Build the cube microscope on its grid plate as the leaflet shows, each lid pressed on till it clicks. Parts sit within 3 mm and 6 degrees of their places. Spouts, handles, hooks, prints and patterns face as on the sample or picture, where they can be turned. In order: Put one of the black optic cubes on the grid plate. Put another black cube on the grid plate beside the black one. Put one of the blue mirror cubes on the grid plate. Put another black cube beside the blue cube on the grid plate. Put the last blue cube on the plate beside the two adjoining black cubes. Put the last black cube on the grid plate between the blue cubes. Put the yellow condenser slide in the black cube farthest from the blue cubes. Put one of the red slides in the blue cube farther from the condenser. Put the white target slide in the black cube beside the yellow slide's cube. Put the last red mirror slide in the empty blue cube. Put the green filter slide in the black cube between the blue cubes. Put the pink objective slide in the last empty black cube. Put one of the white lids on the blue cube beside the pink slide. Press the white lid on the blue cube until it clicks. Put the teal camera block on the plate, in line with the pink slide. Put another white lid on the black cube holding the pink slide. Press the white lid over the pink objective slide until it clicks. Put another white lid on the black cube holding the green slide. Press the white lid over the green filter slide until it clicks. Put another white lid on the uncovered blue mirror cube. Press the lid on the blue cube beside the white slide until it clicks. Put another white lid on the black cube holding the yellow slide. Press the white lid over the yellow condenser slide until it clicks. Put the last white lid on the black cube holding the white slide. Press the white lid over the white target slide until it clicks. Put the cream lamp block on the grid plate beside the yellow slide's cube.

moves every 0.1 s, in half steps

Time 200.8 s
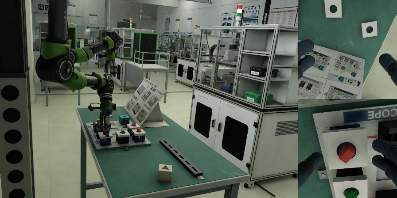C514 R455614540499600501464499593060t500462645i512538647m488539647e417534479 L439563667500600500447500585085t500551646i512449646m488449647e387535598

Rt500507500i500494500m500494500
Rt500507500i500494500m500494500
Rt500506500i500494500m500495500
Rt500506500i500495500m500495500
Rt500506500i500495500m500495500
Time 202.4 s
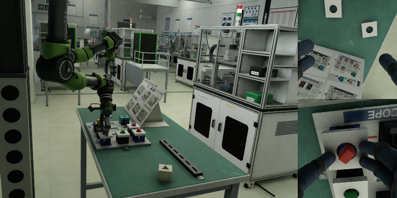C514 R455615540500600501464499593030t500476645i512523646m488522646e417534479 L439563667500600500447500585085t500551646i512449646m488449647e387534598

R499532497i500499500
R499536497502500501500
R500536496m500502501
R500534496
R500522496i500500501m500502501
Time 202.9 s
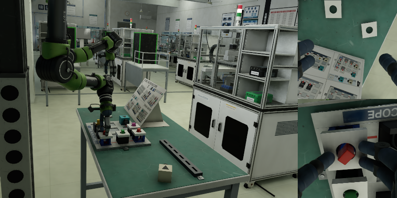C514 R455615540500600501464499593030t500475644i512522646m488522646e418534480 L438563667500600500447500585085t500551646i512449646m488449647e387534598

R500508496
R500490496
R500474496m500501501
R499472497
hold
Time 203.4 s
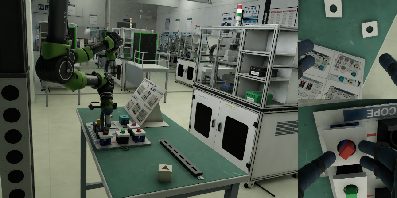C514 R455612540499600502464498593030t500476645i512523647m488523647e417534478 L439563667500600500447500585085t500551646i512449646m488449647e387535598

hold
hold
hold
hold
R502480494501504498500t500492500i500509500m500508500 L497506480
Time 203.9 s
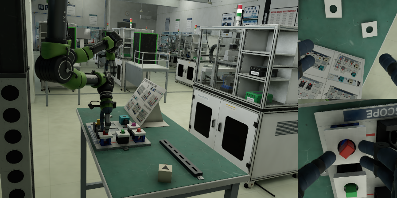C514 R455612540499600502464498593030t500476645i512523647m488524647e417534478 L439563667500600500447500585085t500551646i512449646m488449647e387535598

R508460486503508499500t500483500i500517500m500516500 L495516459
R521444463503514497500t500478500i500522500m500522500 L492542439500498500500
R537444435504520495500i500517500 L493570431500496500500
R555456410505526493500 L494602435
R567470393506532491500 L496622447498494499500
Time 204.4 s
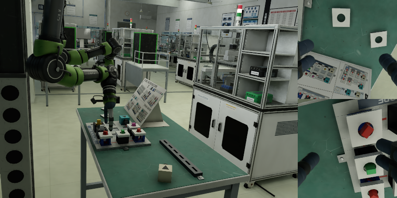C514 R462602529502600505476496597075t500454646i512545647m488546647e411533473 L438576656500600500446500584085t500551646i512449646m488449647e380535592

R574484385504534491500 L497638460498494499500
R574494381502536490500 L496644473498492499500
R573498376498538488500 L497646481499492497500
R568500372497538490500 L495646485
R563500370496540490500 L496636490499494497500
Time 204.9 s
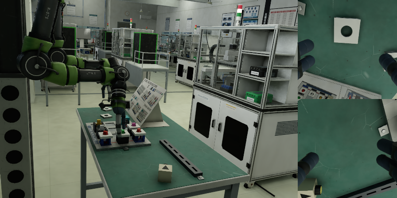C514 R477601505509599505501495600076t500453645i512546647m488546647e399531475 L438605651500600499442501581085t500551646i512449646m488449647e377535590

R555500367497540492500 L497624492
R551500363495542496500 L498602495
R545500361494542498500 L499578497501498498500
R539500359495544502500 L499548497
R533500358496544505500 L499524497
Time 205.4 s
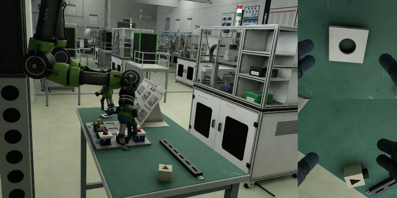C514 R487601478511599500529497596076t500453645i512546647m488546647e399532488 L438623651501600499440502580085t500551646i512449646m488449647e381535593

R528500356498546506500
R524500354499546508500
R522500354501546509500
R521500356502544512500
R522500364504538510500
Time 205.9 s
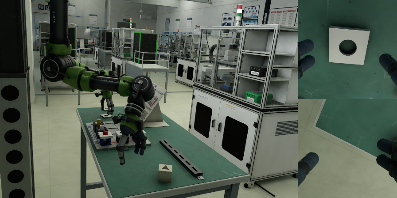C514 R492601449505600498558499582076t500453645i512546647m488546647e416535492 L438623650501600499440502580085t500551646i512449646m488449647e381535593

R523500378503532510500
R521498399503524508500
R519498421502516505500
R512498449
R506498474499504502500
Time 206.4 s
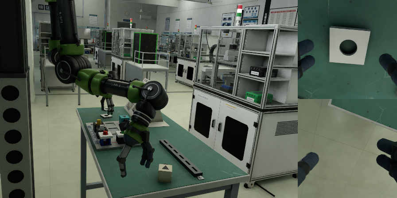C514 R495601432500600501568499573076t500453645i512546647m488546647e431534485 L438623650501600499440502580085t500551646i512449646m488449647e381535593

hold
hold
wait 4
R497500501
hold
hold
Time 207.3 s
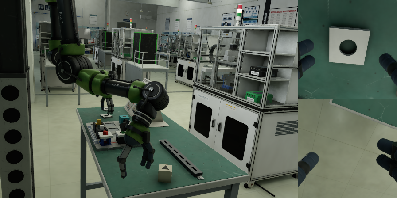C514 R496601431500600500569500573076t500453645i512546647m488546647e432534485 L438623650501600499440502580085t500551646i512449646m488449647e381535593

L499512502t500495500i500506500m500505500
R497498501 L499524502499498502500
L499532502m500505500
L498534499t500495500i500505500m500505500
L498530499t500495500i500505500m500505500
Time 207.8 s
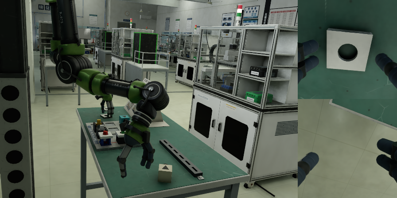C514 R496601431500600500569500573076t500453645i512546647m488546647e432534485 L438628650500600499440501580072t500545646i512456646m488456647e383535594

L498522499t500495500i500505500m500505500
Lt500495500i500505500m500505500
L497506501t500495500i500505500m500505500
L497502501t500495500i500505500m500505500
Lt500495500i500505500m500505500
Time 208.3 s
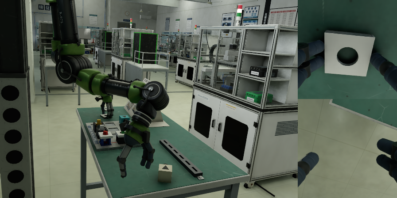C514 R496601431500600500569500573076t500453645i512546647m488546647e432534485 L438631650500600499440501580058t500538646i512463646m488462647e384535595

L498500499t500495500i500505500m500505500
Lt500499500i500501500m500501500
Lt500496499i500503500m500503500
L498496499t500491498i500506499m500506499
L498478499t500489498i500508499m500508499
L498454495500502500500
L497426480500504500500i500509499m500509499
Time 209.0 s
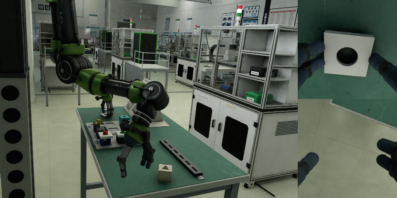C514 R496601431500600500569500573076t500453645i512546647m488546647e432534485 L438628650500600499440501580055t500536645i512464647m488464647e383535594

L499406459500508500500
L499402426500510500500
L499410400500512500500
L500426377500514500500
L499444364498516499500
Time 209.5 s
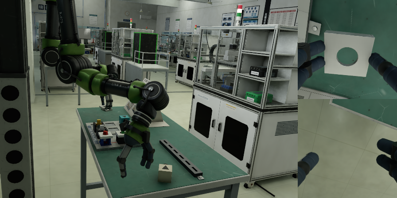C514 R496601431500600500569500573076t500453645i512546647m488546647e432534485 L438610636500600500445500584055t500536645i512464647m488464647e370534588

L500460356498516499500
L499474353498516499500
L499484351498516499500
L498490348497516501500
L500496349497516501500
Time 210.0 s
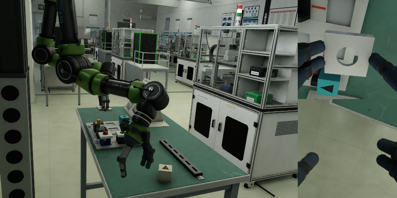C514 R496601431500600500569500573076t500453645i512546647m488546647e432534485 L439604606500600500455500589055t500536645i512464647m488464647e362533594

L499500353497514501500
L498512370498512499500
L497524393498508499500
L498536430
L499540461
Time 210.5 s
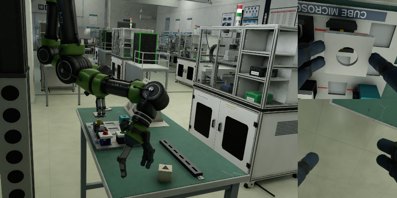C514 R496601431500600500569500573076t500453645i512546647m488546647e432534485 L439607582500600500462500593055t500536645i512464647m488464647e367534599

L498530484497502501500
hold
hold
hold
hold
L497506501498500499500
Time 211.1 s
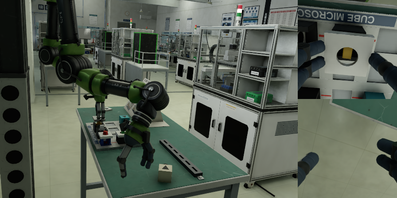C514 R496601431500600500569500573076t500453645i512546647m488546647e432534485 L439611580500600499463501593055t500536645i512464647m488464647e369534598

L497512501496498499500
L497520501
L497524501
L497522501
L498520499
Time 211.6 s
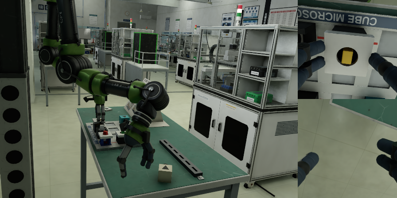C514 R496601431500600500569500573076t500453645i512546647m488546647e432534485 L439615580500600497462503593055t500536645i512464647m488464647e369534598

L500518500
L498516499
hold
L497506501
hold
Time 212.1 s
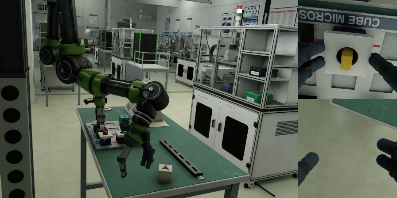C514 R496601431500600500569500573076t500453645i512546647m488546647e432534485 L439618579500600497462503593055t500536645i512464647m488464647e370534597

hold
hold
L497500501t500493499i500506499m500506499
L497498501t500498500i500502500m500502500
Lt500501500i500499500m500499500
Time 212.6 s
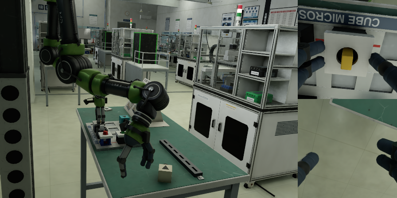C514 R496601431500600500569500573076t500453645i512546647m488546647e432534485 L439618580500600497462503593056t500536645i512464647m488464647e370534597

Lt500502500i500498500m500498500
L498496499t500503500i500497500m500496500
L498492499t500503500i500496500
L498482499501500498500t500503500i500497500
L498476499
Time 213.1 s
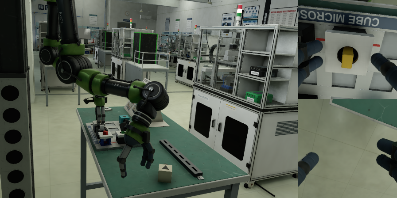C514 R496601431500600500569500573076t500453645i512546647m488546647e432534485 L439616579500600497462503593064t500540645i512460647m488460647e370534598

L498480499503500499500
hold
hold
L498498499
hold
